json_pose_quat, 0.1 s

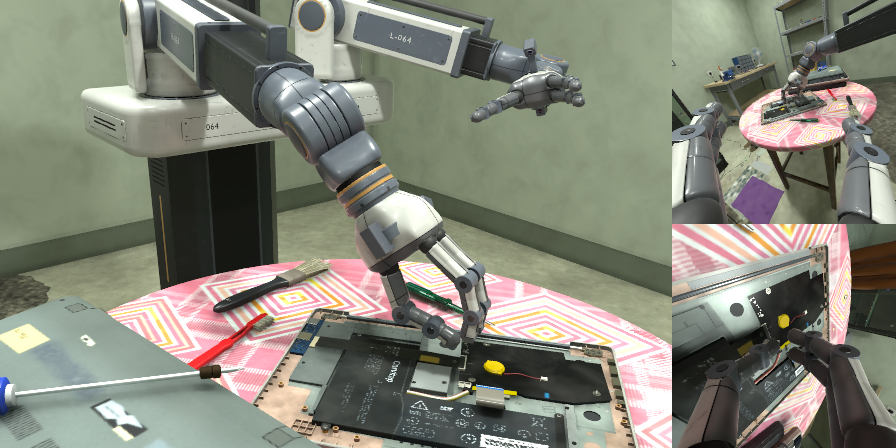R 775 -226 56, 60 23 -77, 71 30 64, 8, tips 0 -14 146, 12 12 146, -12 12 146. L 553 160 209, 47 -88 -7, -85 -43 -30, 126, tips 0 75 145, 12 -74 147, -12 -74 147. Camera 1139 -664 367, -74 58 -34, 61 79 0
{"right": {"position": [0.775, -0.226, 0.056], "rotation": [0.194, 0.523, 0.781, 0.279], "gripper": 0.008, "thumb": [0.000, -0.014, 0.146], "index": [0.012, 0.012, 0.146], "middle": [-0.012, 0.012, 0.146]}, "left": {"position": [0.553, 0.160, 0.209], "rotation": [0.257, 0.564, -0.467, 0.632], "gripper": 0.126, "thumb": [0.000, 0.075, 0.145], "index": [0.012, -0.074, 0.147], "middle": [-0.012, -0.074, 0.147]}}

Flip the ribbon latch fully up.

{"right": {"position": [0.772, -0.223, 0.053], "rotation": [0.191, 0.474, 0.811, 0.285], "thumb": [0.000, -0.013, 0.145]}}
